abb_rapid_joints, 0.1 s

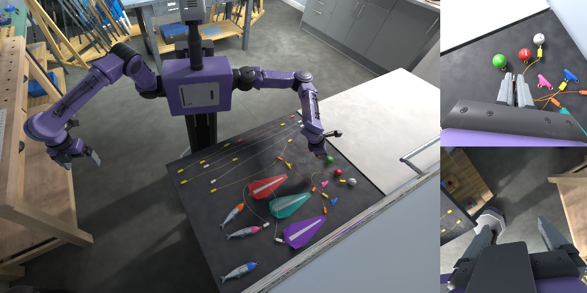R joints 151 -2 -42 81 49 -94 -14, 488 -468 274, 0 0 -100, 0 -100 0, 94. L joints 72 86 107 104 18 110 55, 484 570 99, 17 55 -81, 95 -32 -1, 11. Torso joints 685. Base. Camera 957 -20 934, -58 9 -81, 14 99 1
T_ROB_R: MoveAbsJ [150.7,-2.3,-41.7,81.0,49.1,-93.5,-13.6], vmax, fine, tool0;
T_ROB_R: g_MoveTo 94.0;
T_ROB_L: MoveAbsJ [72.4,85.6,106.6,104.2,17.7,109.6,54.6], vmax, fine, tool0;
T_ROB_L: g_MoveTo 10.6;
Set_torso [685.2];
Set_base [0.0,0.0,0.0];

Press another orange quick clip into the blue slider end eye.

T_ROB_R: MoveAbsJ [150.6,-2.3,-41.7,80.9,49.1,-93.7,-13.5], vmax, fine, tool0;
T_ROB_L: MoveAbsJ [71.8,71.2,110.4,90.0,15.9,104.5,46.3], vmax, fine, tool0;
T_ROB_L: g_MoveTo 0.0;
